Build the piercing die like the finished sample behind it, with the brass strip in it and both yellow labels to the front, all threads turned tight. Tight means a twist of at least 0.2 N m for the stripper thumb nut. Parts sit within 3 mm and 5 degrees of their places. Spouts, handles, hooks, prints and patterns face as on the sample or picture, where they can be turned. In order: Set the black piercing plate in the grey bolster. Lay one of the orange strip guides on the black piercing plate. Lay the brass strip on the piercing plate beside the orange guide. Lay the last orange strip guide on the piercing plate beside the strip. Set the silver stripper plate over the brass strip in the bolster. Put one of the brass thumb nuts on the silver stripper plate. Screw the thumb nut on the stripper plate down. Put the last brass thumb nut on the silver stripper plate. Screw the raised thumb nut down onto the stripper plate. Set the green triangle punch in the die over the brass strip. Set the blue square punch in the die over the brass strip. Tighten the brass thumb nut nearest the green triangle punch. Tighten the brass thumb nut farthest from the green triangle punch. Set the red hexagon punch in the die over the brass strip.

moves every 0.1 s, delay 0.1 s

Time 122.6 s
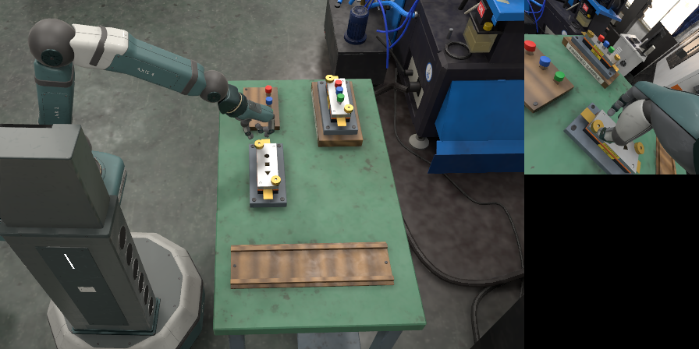C553 R501763487500600500599500515016t515525624i515569625m506544574e395670467

Rt500499500i500502500
Rt500491502i500511502m500501510
Rt500478502i502520502m499511533
Rt500469499i505530499m497541547
Rt500472497i507525497m499557537
Ri506515497m501542517
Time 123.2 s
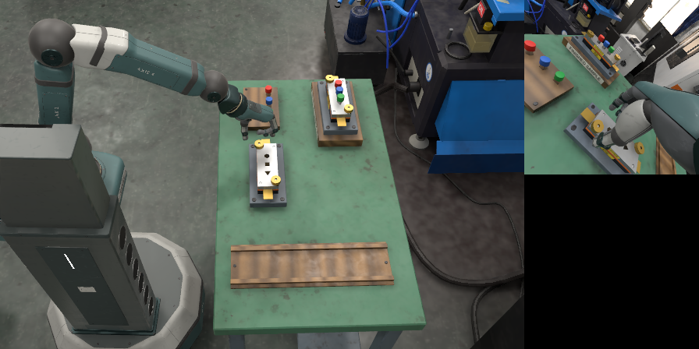C553 R501763487500600500599500515053t515505626i517590627m505556609e395670467

Ri504506498m502524501
Rm502512499
hold
R501500496500501500500t500512501i500493500m500489500
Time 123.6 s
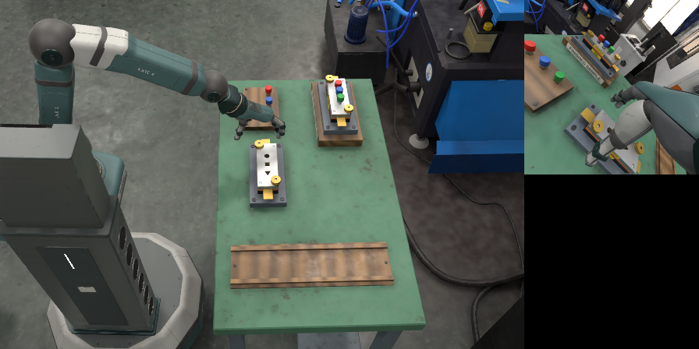C553 R501763487500600500599500515096t515488623i523603625m506603625e395670467

R503499484500503500500t500516501i500490500m500487500
R506499471500507500500t500515501i500490500m500488500
R508499458500510500500t500512500i500490499m500488500
R509499450500511500500t500513500i500489500m500488500
